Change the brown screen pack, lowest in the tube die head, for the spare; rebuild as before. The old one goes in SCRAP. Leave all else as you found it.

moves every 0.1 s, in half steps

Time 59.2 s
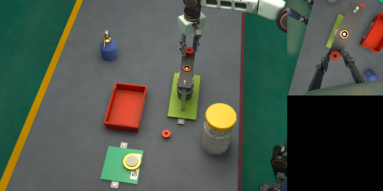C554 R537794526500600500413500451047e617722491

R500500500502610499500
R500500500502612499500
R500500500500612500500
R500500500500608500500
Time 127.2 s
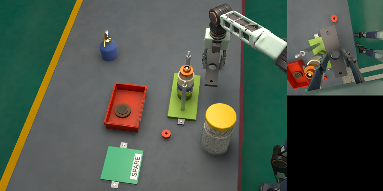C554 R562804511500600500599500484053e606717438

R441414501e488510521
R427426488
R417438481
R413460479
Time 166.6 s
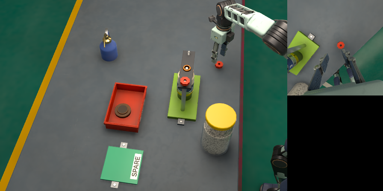C554 R575827545501600500563500577053e603724469

R524570544501440502500
R517556527501462502500
R505538511500486500500
R501520502500496500500
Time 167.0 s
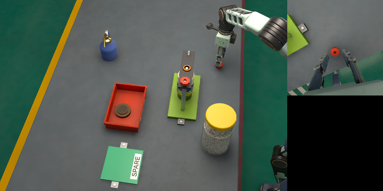C554 R579839551500600499538501593053e602729478

R500506500
hold
hold
hold
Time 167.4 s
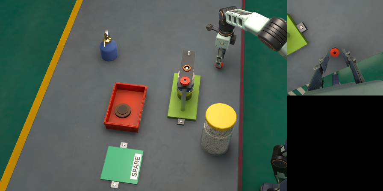C554 R579840551500600500537500593053e602729478

hold
R497514500500504500500
R496530498500508500500
R497534500
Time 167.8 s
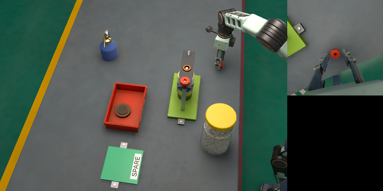C554 R578843551500600500540500592053e601731478

R500528500
R501514502
hold
R500500500
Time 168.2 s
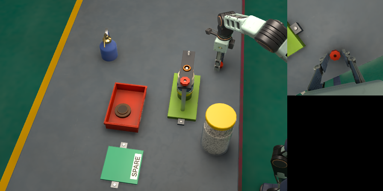C554 R578847551500600500541500591053e601733479

R500500500500502500460
R500500500500502500460
R500500500500500500460
R500500500500500500460
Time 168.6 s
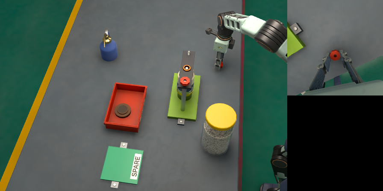C554 R578847551500600500541500591035e601733479

R500500500500500500490
R500500500500500500490
R500500500500500500490
R500492500
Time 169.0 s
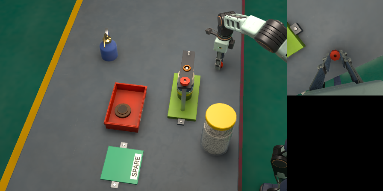C554 R578847551500600500541500591035e601733479

R500486500
R500480500
R500482500
R500488500
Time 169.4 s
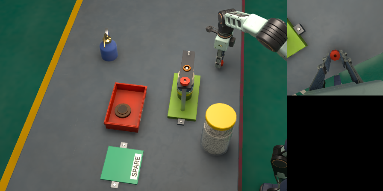C554 R578843551500600500541500591034e602731478

hold
hold
hold
R493488497500486500500
R485472493500470500500e505488489
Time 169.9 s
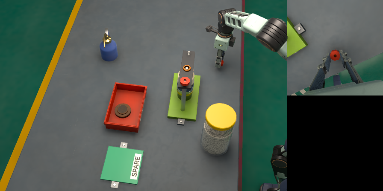C554 R578842551500600500538500593034e602730478

R476450488500448500500e511476485
R467432485500428500500e521466488
R460418482500414500500e526462488
R458412479500404500500e529462492
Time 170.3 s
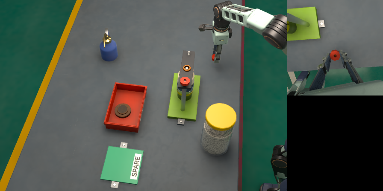C554 R571828548500600500488500599034e606723475

R457412474498402501500e529466492
R459410470497400500500
R460410462499400498500
R463412455500400500500
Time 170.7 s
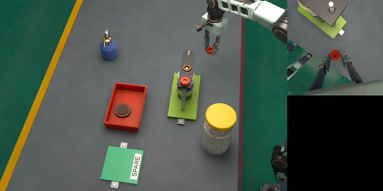C554 R562809541500600500424500564034e612716473

R464418450498402501500
R463426448498402501500
R455438451498402501500e506492491
R447448454498402501500e494504495
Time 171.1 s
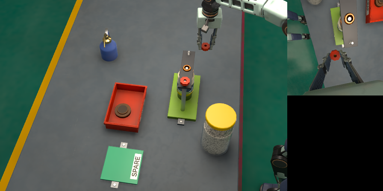C554 R555794532500600501400500505034e617711470

R442464458499410498500e487512502
R444474459500424500500e482514506
R457492467498454501500e483514500
R470504475498482501500
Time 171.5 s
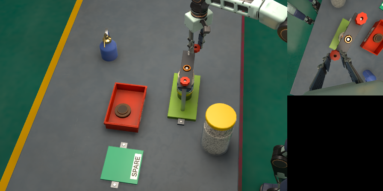C554 R542786522500600501417501445034e613714471

R485508489498496501500
hold
hold
R502498499
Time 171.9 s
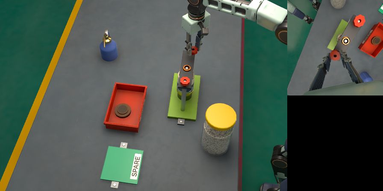C554 R540787521500600500418500443034e612715471

R498500501
R491502511
R483504524
R482510526
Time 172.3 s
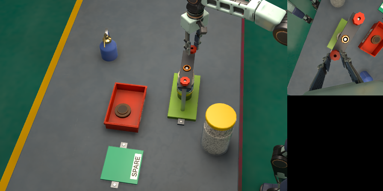C554 R539787523500600500418500443034e610718473

R487516519
R493518510
R497518502
R500518500
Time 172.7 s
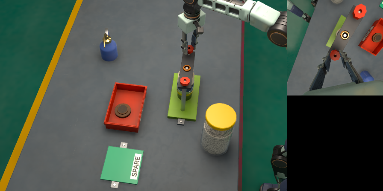C554 R537791526500600500418500443034e608721475

R500516500500508500500
R500512500500546500500
R499506498500586500500
R500504500500608500500
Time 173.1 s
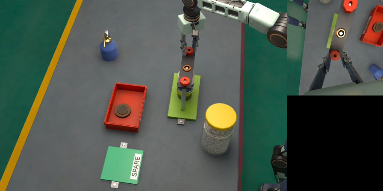C554 R537793526500600500404500473035e607721474

R500504500500610500500
R500504500500612500500e487508482
R500504500500612500500
R500504500500614500500
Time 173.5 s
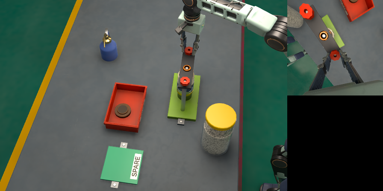C554 R537793526499600500415500552034e605723471

R500504500500614500500
R500504500500612500500
R502504499499612498500e484510482
R502504499499612498500
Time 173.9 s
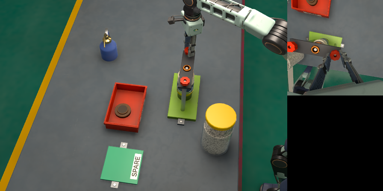C554 R536793526499600500481500598034e603724468

R502504499500614497500
R502504499499610498500
R502504499499614498500
R502504499499614498500
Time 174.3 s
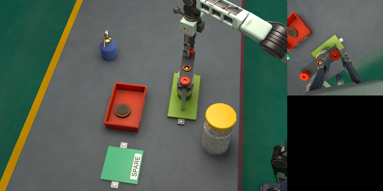C554 R537793526499600500552500586034e600726465

R502504499499610498500e485518489
R502504499499614498500
R502504499499614498500
R500504497499612498500
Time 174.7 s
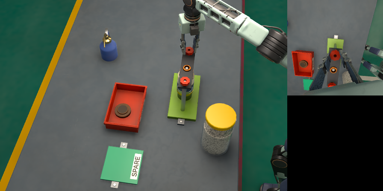C554 R537793526499600501598501519034e598728462

R500504497499612498500
R500504497499610498500e485518493
R499504498497612500500
R499504498497612500500
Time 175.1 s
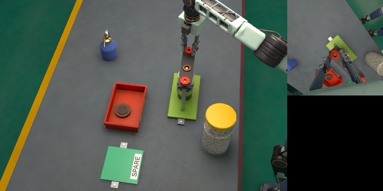C554 R537793526499600501574501433034e596731460

R499504498497612500500
R499504498497612500500e486520495
R499504498498610501500
R500504500498614501500
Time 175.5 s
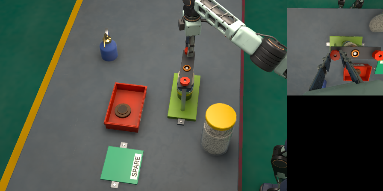C554 R537793526500600501511501401034e593734459

R500504500498604501500
R500504500498564501500
R500502500498526501500
hold
